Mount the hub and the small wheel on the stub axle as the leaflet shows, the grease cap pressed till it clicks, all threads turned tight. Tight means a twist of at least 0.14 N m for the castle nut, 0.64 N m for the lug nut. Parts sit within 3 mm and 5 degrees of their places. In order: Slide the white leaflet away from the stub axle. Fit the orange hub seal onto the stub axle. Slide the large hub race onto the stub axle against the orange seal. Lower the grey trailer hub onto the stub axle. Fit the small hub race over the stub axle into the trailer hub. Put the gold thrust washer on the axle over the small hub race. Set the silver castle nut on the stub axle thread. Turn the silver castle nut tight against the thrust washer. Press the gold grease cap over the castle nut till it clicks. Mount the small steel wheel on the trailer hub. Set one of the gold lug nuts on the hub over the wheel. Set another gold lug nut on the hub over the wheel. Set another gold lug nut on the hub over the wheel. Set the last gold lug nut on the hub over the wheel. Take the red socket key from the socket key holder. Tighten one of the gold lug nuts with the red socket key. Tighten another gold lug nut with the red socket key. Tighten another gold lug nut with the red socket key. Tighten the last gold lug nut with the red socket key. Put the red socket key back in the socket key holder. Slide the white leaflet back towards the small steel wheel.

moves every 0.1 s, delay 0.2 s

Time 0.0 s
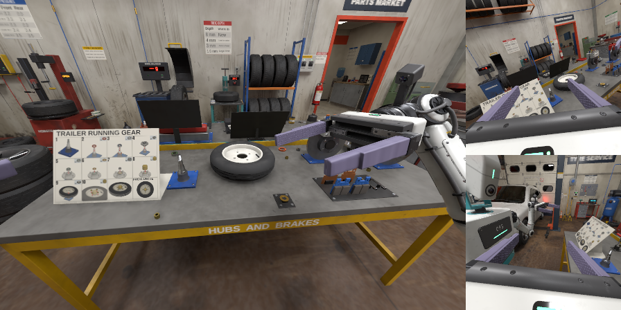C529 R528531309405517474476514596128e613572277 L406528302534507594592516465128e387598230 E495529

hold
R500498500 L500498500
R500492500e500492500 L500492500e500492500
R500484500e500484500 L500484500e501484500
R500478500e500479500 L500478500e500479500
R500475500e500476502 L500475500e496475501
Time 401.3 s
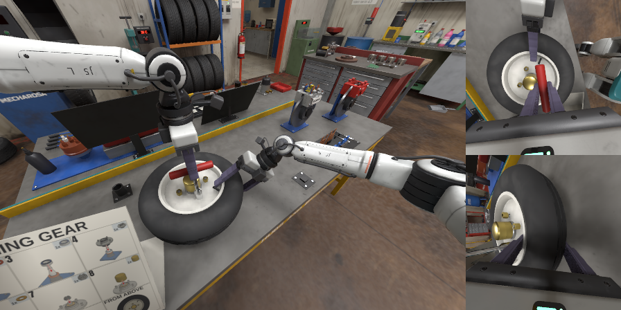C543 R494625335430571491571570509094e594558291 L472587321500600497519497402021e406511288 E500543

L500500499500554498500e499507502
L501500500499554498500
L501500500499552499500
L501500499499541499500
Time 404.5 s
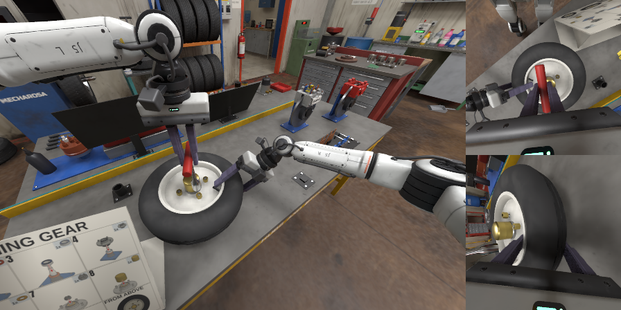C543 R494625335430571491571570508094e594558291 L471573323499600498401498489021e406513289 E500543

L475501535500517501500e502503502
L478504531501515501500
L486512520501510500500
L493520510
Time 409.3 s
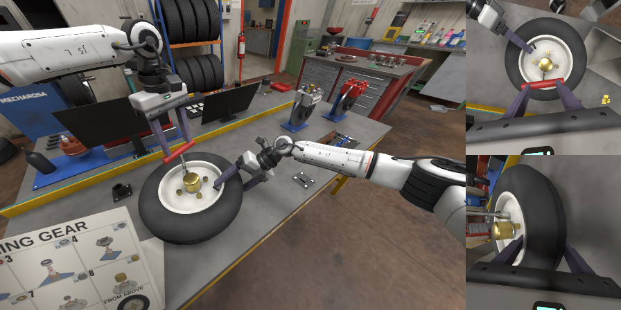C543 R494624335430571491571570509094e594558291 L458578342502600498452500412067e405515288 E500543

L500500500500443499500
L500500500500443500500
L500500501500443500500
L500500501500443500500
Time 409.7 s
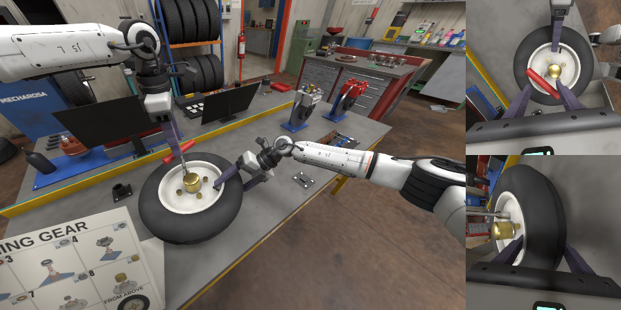C543 R494625335430571491571570509094e594558291 L458578342503600501537499407067e404512287 E500543

L500500500500443500500e504489497
L499500500500443500500
L499499500500443500500
L499500500500443500500
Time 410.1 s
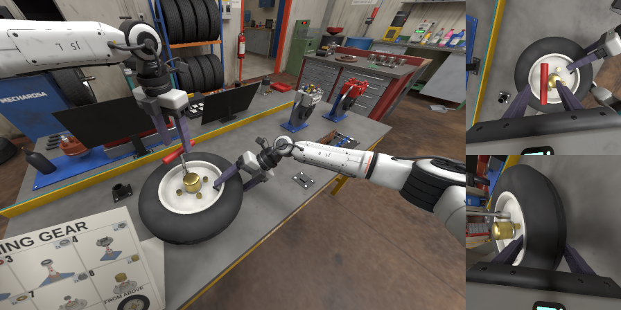C543 R494624335430571491571570509094e594558291 L458578342501600503598500479067e406507286 E500543

L500500500500443500500
L500500500500443500500e508488498
L500500500500443500500
L500499500500443500500
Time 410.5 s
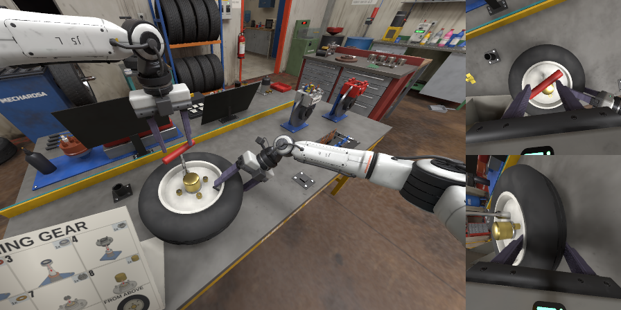C543 R494624335430571491571570509094e594558291 L458578342499600502579500561067e409503285 E500543

L500500499500443500500
L499500499500445500500
L500500500500456500500
L500500500500469500500
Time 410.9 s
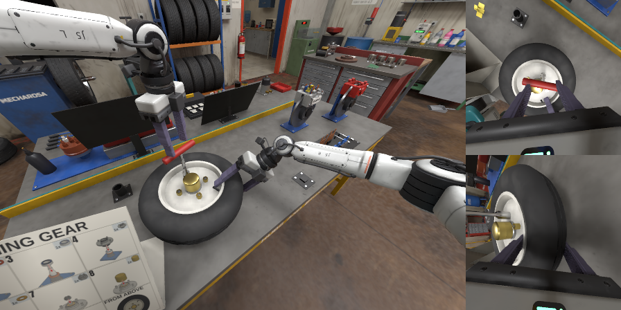C543 R494625335430571491571570509094e594558291 L458578342497600501515499599067e411500285 E500543

L500500500500483500500
L500500500
hold
hold
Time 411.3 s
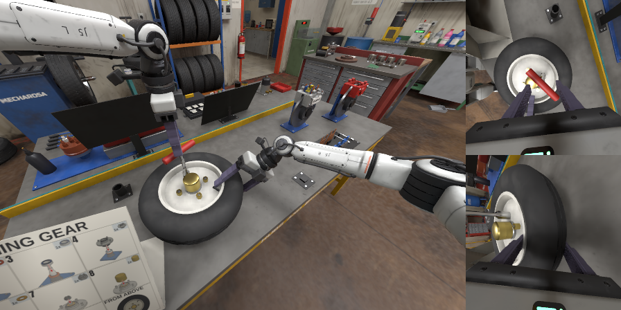C543 R494625335430571491571570509094e594558291 L458578342497600500466499594067e413498284 E500543

L501509500500500498500
L501517499500500497500e496505501
L500522499
L501521500500502499460
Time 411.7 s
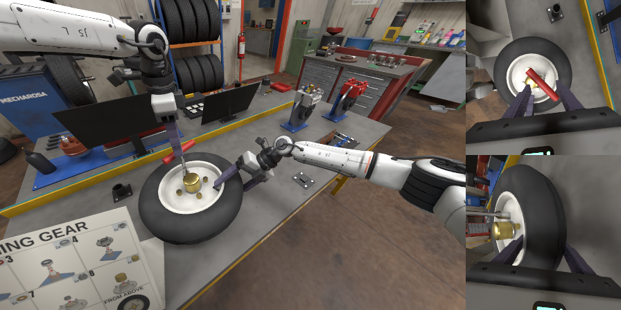C543 R494625335430571491571570509094e594558291 L458580342498600500465500594067e412499285 E500543

L500513500500512500460
L499503500500524500460
L500499500499537500460
L500498500499547500490
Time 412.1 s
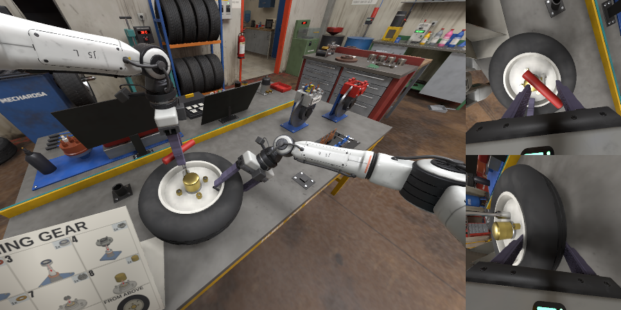C543 R494624335430571491571570509094e594558291 L458587342500600499478500597048e411503286 E500543

L500499500499551500474
L500499500498552500500
L500499500498552500500
L500499500499552499500e499505502
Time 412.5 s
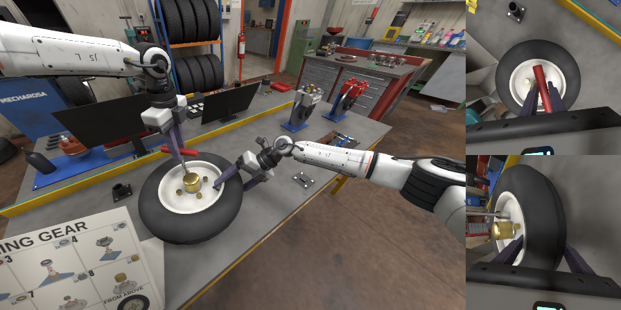C543 R494624335430571491571570509094e594558291 L458587342499600498537502593025e410506287 E500543

L500498499499552499500
L500498499498552500500
L500498499498552500500
L499499499497552500500
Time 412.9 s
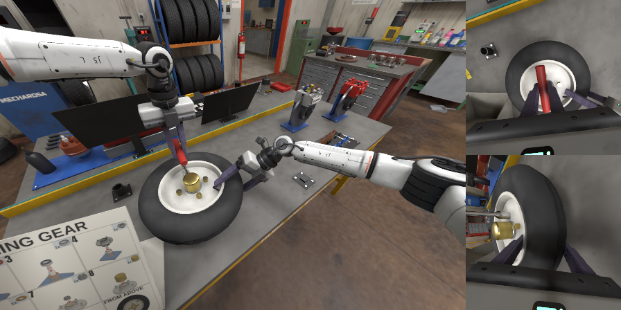C543 R494624335430571491571570509094e594558291 L458587342498600498592503538021e409509288 E500543

L499499498497552500500
L499499498497552500500e499503501
L499499498497552500500
L499499499497552501500
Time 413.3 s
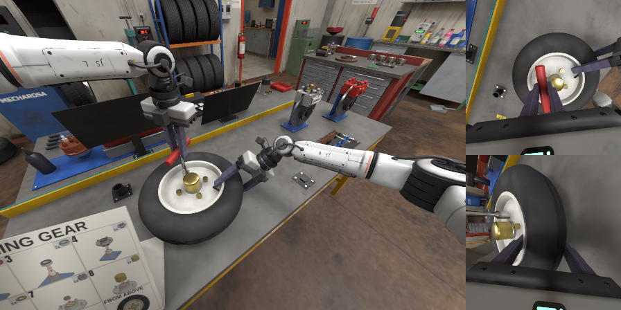C543 R494624335430571491571570509094e594558291 L458586342496600499592503461021e408512289 E500543

L499500499497552501500
L499500499497551501500
L499500499498551501500
L499500499498550501500e498503500
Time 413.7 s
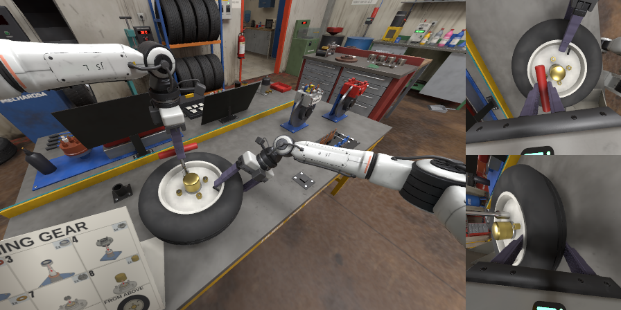C543 R494625335430571491571570509094e594558291 L458586342495600500536502407021e407514289 E500543

L498500499498538501500
L499500499498524501500
L499500499498518501500
L499500499498517501500
